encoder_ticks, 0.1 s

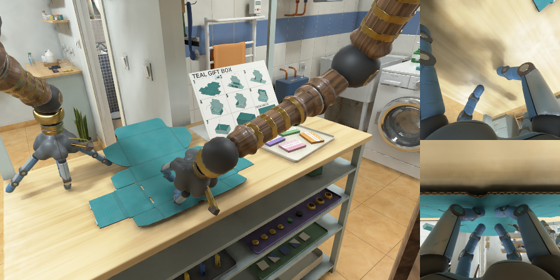R joints 36 36 -125 95 -20 -77 54, 563 25 894, 74 -1 -67, 48 70 53, 39, tips 0 -29 179, 29 -2 178, 0 30 179, -30 0 179. L joints 28 62 -105 42 73 -54 25, 830 313 885, 13 6 -99, -99 0 -13, 50, tips 0 34 179, 143 -1 160, 0 -35 179, -146 0 157. Torso joints 624. Base. Camera -67 329 1377, 75 -49 -44, -57 -82 -4
2463,2460,630,3131,1824,1172,2667,39,0,-29,179,29,-2,178,0,30,179,-30,0,179,2363,2751,855,2530,2874,1434,2334,50,0,34,179,143,-1,160,0,-35,179,-146,0,157,624,0,0,2048

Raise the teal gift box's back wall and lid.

2461,2460,627,3122,1823,1179,2669,52,0,-41,183,35,-8,179,0,30,179,-30,0,179,2410,2734,894,2564,2919,1448,2256,50,0,35,179,147,0,156,0,-35,179,-146,0,157,623,0,0,2048
